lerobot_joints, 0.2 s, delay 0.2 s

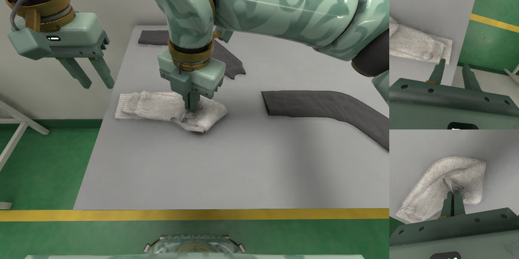R joints 113 12 -80 103 -129 122 80, 489 7 180, -2 1 -100, -51 -86 0, 3. L joints 136 49 -99 115 144 -112 101, 514 208 229, 0 0 -100, 0 100 0, 40. Torso joints 99. Base. Head 0 60. Camera 257 0 471, 50 0 -87, 0 -100 0
{"right_j1.pos": 112.8, "right_j2.pos": 12.3, "right_j3.pos": -80.5, "right_j4.pos": 103.4, "right_j5.pos": -128.8, "right_j6.pos": 122.0, "right_j7.pos": 80.3, "right_grip.pos": 3, "left_j1.pos": 135.8, "left_j2.pos": 48.8, "left_j3.pos": -98.9, "left_j4.pos": 115.1, "left_j5.pos": 143.7, "left_j6.pos": -111.6, "left_j7.pos": 101.4, "left_grip.pos": 36, "t1.pos": 98.7, "forward.pos": 0.0, "left.pos": 0.0, "turn_left.pos": 0.0, "pan.pos": 0.0, "tilt.pos": 60.1}

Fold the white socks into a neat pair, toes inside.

{"right_j1.pos": 112.7, "right_j2.pos": 12.1, "right_j3.pos": -80.6, "right_j4.pos": 103.0, "right_j5.pos": -128.9, "right_j6.pos": 121.8, "right_j7.pos": 80.1, "right_grip.pos": 12, "left_j1.pos": 135.8, "left_j2.pos": 48.8, "left_j3.pos": -98.9, "left_j4.pos": 115.1, "left_j5.pos": 143.6, "left_j6.pos": -111.6, "left_j7.pos": 101.3, "left_grip.pos": 36, "t1.pos": 98.7, "forward.pos": 0.0, "left.pos": 0.0, "turn_left.pos": 0.0, "pan.pos": 0.0, "tilt.pos": 60.0}
